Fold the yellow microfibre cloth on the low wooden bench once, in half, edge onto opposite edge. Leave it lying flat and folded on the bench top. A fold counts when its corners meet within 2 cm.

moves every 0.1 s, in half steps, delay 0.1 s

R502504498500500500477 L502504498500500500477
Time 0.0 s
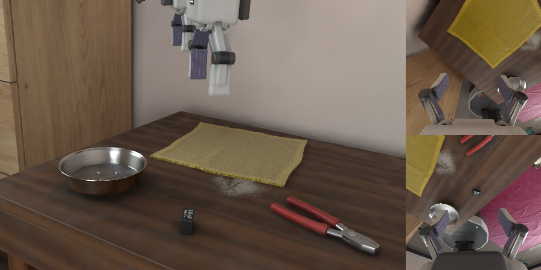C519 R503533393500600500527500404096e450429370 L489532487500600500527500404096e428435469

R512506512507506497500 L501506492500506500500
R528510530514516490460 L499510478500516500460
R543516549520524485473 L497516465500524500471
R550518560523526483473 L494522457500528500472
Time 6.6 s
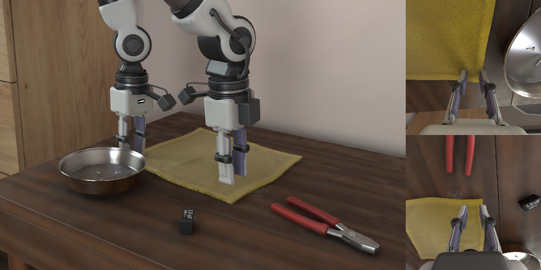C519 R516571414509600498438504421026e455481378 L467581453501600500437500422026e433459444

hold
hold
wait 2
R504504503
hold
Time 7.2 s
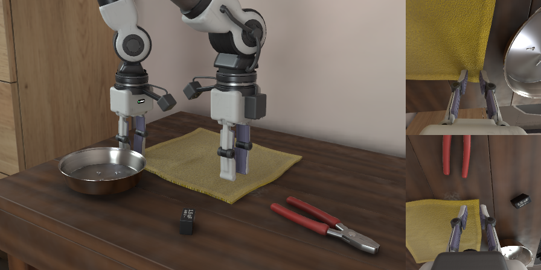C519 R516570413506600495438500421026e455483377 L467581453501600500437500422026e433459444

R504506503
hold
hold
hold
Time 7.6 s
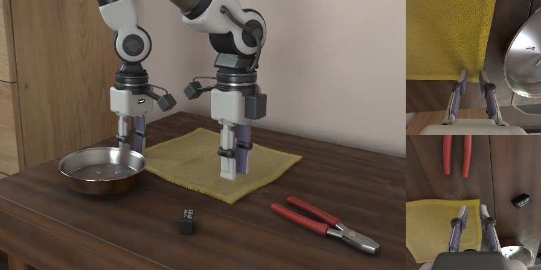C519 R517570413506600495438500421026e455484378 L467581453501600500437500422026e433459444

R497534510
R493562517498500500500
R494568515
R501546508
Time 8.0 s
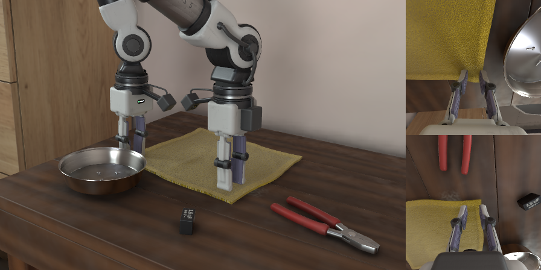C519 R515579415506600494438499421026e454494378 L467581453500600500437500422026e433459444

R504524503
R504512501500500500490 L500510500500500502490
R504512503
R504510503500500500490 L502510502500500502490
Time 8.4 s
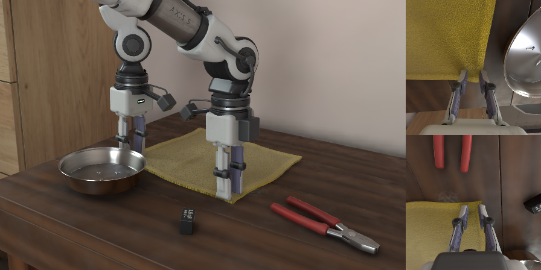C519 R515581415506600494438499421016e454496378 L467581453500600500437500422022e433459444

R505510505502500500492 L504510503500500502492
R506510503500500500494 L504510503500500502492
R506510503 L504510503500500502495
R506510503
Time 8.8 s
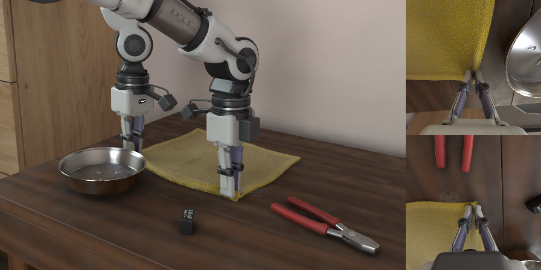C519 R516581416507600494438500421005e454498378 L467581453500600500437499422006e433459445

R506510503 L504508501500500500500
hold
hold
hold
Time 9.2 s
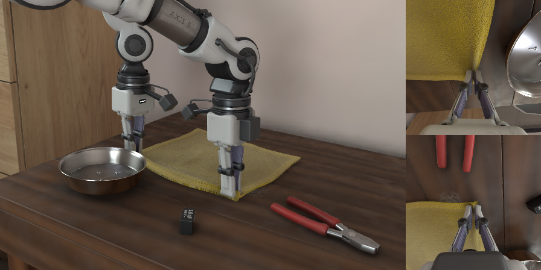C519 R516581416507600494438500421005e453499378 L467581453500600500438500422003e433459445

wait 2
R504488501504498499500 L502486500500500502500
R504466501507498497500 L502462500497498506500
R500438498509498495500 L500438498495498505500
R497424493509500495500 L499424496495498505500
R494416487509500495500 L495418491495500505500
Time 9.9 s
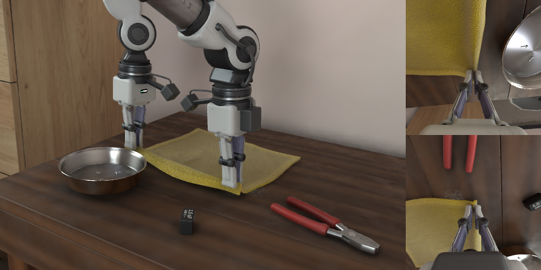C519 R516572416509600499439505421005e454479379 L467572453498600498438497421003e430450444

R492418485509500493500 L494418487497500506500
R492426485509500493500 L492426487497500506500
R494436487509500493500 L494436489497500506500
R497462492 L497462493
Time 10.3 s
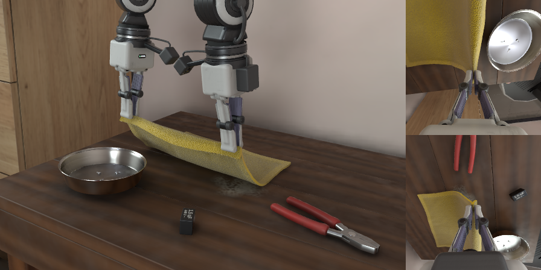C519 R514556413515599505440513421005e450459378 L466555451495600496439494421003e424439440

R501488496502500498500
hold
hold
R502502500
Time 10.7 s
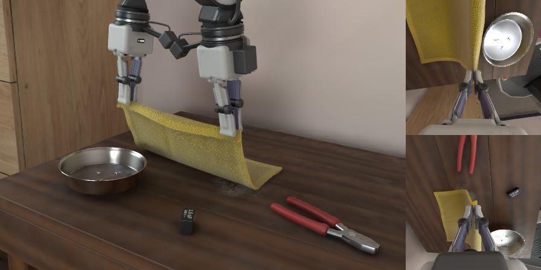C519 R513552413516598507440515422005e449456378 L465552451494600495439493421003e423438439

hold
hold
R502502500
hold
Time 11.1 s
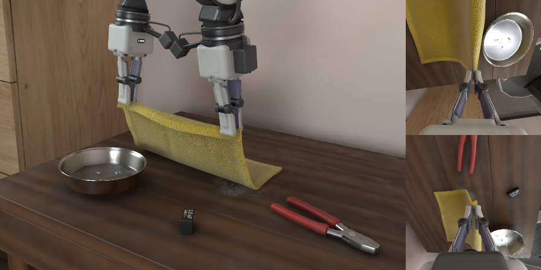C519 R513552413516598507440515422005e449456378 L465552451494600495439493421003e423438439

hold
hold
R504504503 L505502505
R517502523505498493500 L522500527
R532502545510498485500 L541502552500500500500
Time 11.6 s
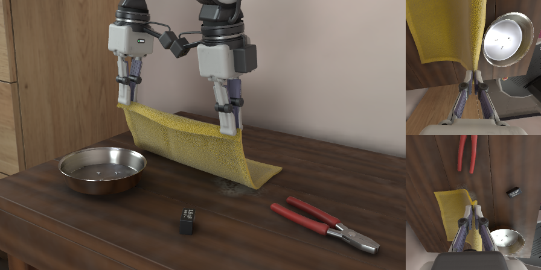C519 R513552413516598507440515422005e449456378 L465552451494600495439493421003e424438439

R544516561513498482500 L552518570500498498500
R547532565515498482500 L558536577
R545554563514498484500 L554556574504498499500
R542568561512498484500 L550570570
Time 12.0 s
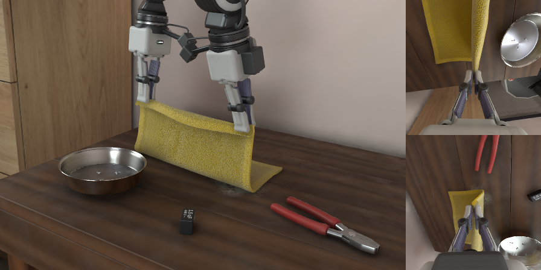C519 R522555425528595515443529423004e451469381 L476556465495600495439493421003e429448457

R535578552512498484500 L544580559505500497500
R530578543512498484500 L538582548503500496500
R523578534512500486500 L529582539
R518572527512500488500 L522574529
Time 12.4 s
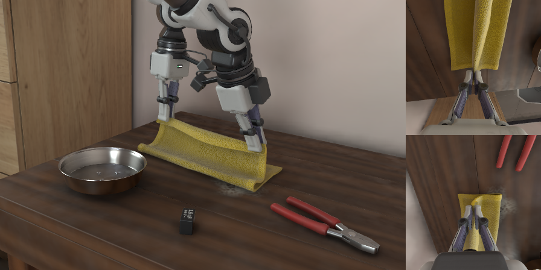C519 R528569435537590522448540425004e452489381 L484571477495600496439494421003e433466465

R512548516507500491500 L514548516502500498500
hold
hold
hold
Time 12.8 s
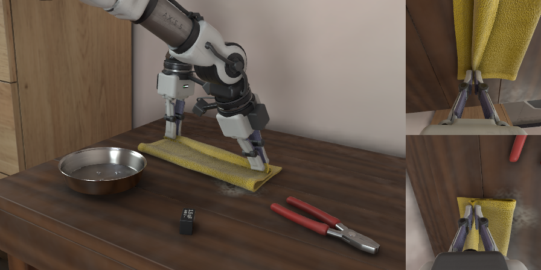C519 R530577438541588526450545426004e452497381 L486578480496600497439496421003e434471467

hold
hold
hold
R504506499
L502504500
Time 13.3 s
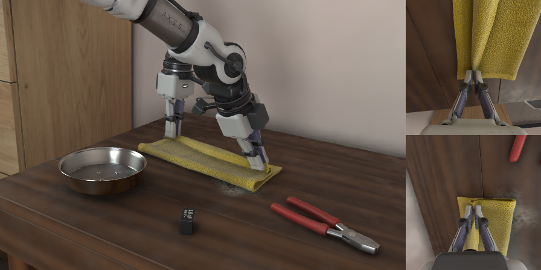C519 R530577438541587526450545426004e452497381 L486578480496600497439496421003e434471466

hold
hold
hold
R504504501500500500512 L502504500500500500513
hold
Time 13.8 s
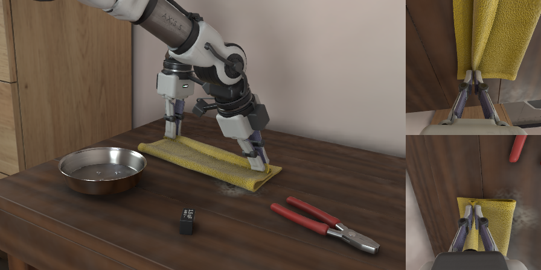C519 R530577438541587526450545426004e452497381 L486578480496600497439496421003e434471467

hold
hold
R504494503502500498534 L499500494500500500534
R509476509505500497500 L494492487
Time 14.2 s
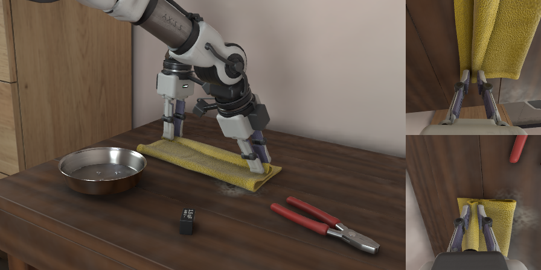C519 R530577438541587526450546426020e452497381 L486578480497600497439496421020e434471466

R505474509509498493500 L488494482502500498500
R495492493509498493500 L485504478
R492510487509498491500 L490516484
R502514498510500489500 L506516503
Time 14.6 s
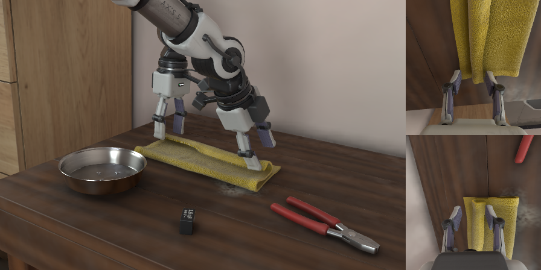C519 R530573438545584530452551428051e452490382 L483577477498600498439497421051e433468464

R516508518512500488500 L519512523500500498500
R525504534512500488500 L529508539
R531490539510500489500 L532494541502500498500
R527476534507498493500 L531474537
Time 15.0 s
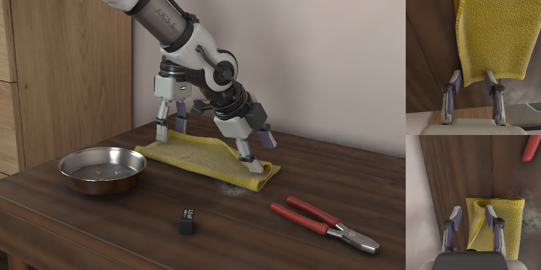C519 R532574441551578536457560432051e452491382 L486579480499600498439498420051e434471466

R519452519500498502500 L517450519
R506430499490500515500 L503426496
R494424483485500522500 L484412473502500498500
R488440474484500524500 L468412455
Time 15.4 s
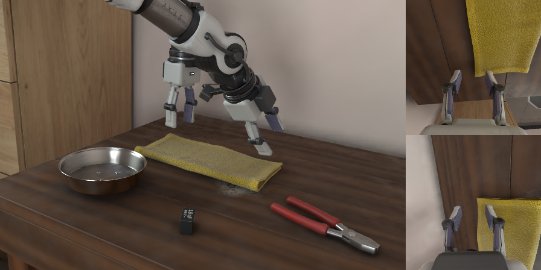C519 R536565445550579536457559432051e452493382 L489570484499600499439499420051e432467468

R484462471485500522500 L468434457
R484468471485500522500 L484468473
R487476478488500516500
hold
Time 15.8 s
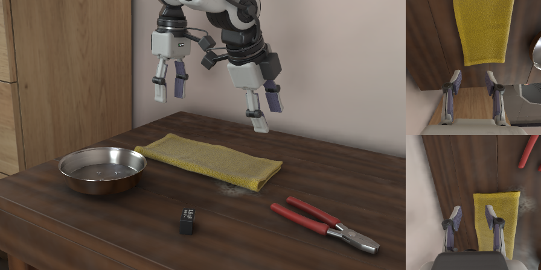C519 R532553440536589526448543426051e452483381 L484556477500600500439500420051e429450462

hold
hold
R502502498
hold
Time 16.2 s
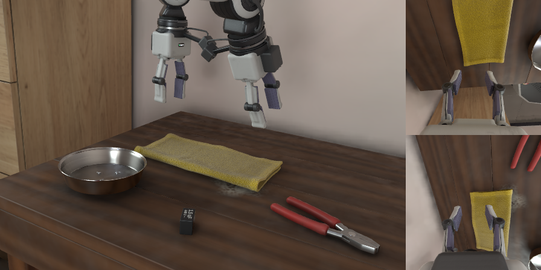C519 R531552439534591525447540425051e452483381 L484556477500600500439500420051e429451462

hold
hold
hold
hold
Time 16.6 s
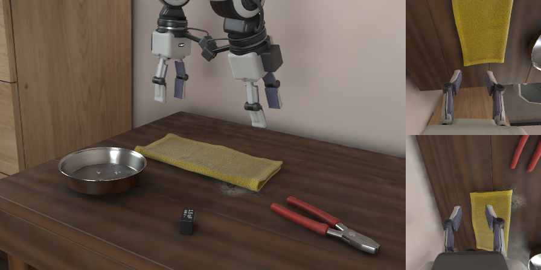C519 R531552439534591525447540425051e452483381 L484556477500600500439500420051e429451462

hold
hold
hold
hold
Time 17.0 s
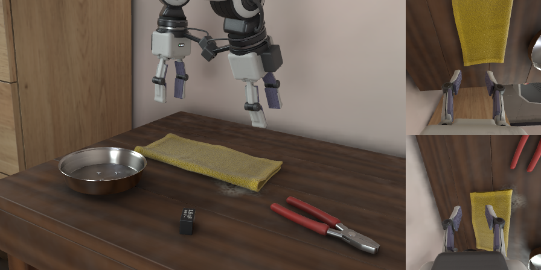C519 R531552439534591525447540425051e452483381 L484556477500600500439500420051e429451462

done
